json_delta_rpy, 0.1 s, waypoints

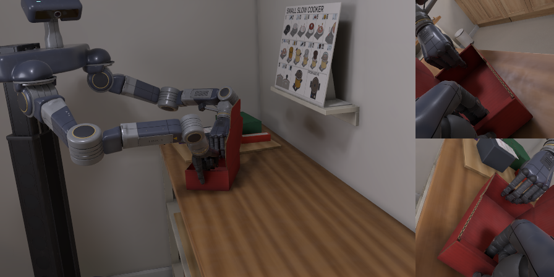R 570 -93 900, 2 4 -100, 1 100 4, 0, tips 15 34 124, 17 53 123, 7 45 61, -10 43 56, -22 42 51. L 572 123 910, -1 -7 -100, 10 99 -7, 4, tips 15 -35 124, 21 -55 126, 4 -54 125, -13 -53 122, -28 -53 109. Base. Camera 923 -1380 1421, -24 93 -28, 97 23 -6

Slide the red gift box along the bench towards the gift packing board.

{"right": {"position": {"x": 0.1, "y": -0.9, "z": -0.6}, "rotation": {"roll": 0.2, "pitch": 0.0, "yaw": 0.3}, "thumb": {"thumb_x": 2.3, "thumb_y": 19.4, "thumb_z": -7.0}, "index": {"index_x": 2.5, "index_y": -11.1, "index_z": -5.3}, "middle": {"middle_x": -0.1, "middle_y": -1.6, "middle_z": 3.1}, "ring": {"ring_x": -0.2, "ring_y": -0.6, "ring_z": -0.2}, "little": {"little_x": 0.3, "little_y": 0.0, "little_z": -0.1}}, "left": {"position": {"x": -0.1, "y": -0.9, "z": -0.6}, "rotation": {"roll": 0.2, "pitch": 0.0, "yaw": 0.4}, "grip": 0.00, "thumb": {"thumb_x": -0.5, "thumb_y": -17.9, "thumb_z": -5.9}, "index": {"index_x": 0.4, "index_y": 9.9, "index_z": -3.7}, "middle": {"middle_x": -0.4, "middle_y": 3.3, "middle_z": -1.3}, "ring": {"ring_x": 0.5, "ring_y": 1.3, "ring_z": -0.2}, "little": {"little_x": 0.5, "little_y": 0.4, "little_z": 0.2}}, "base": {"forward": 0.9, "left": 11.4, "turn_left": -0.4}}
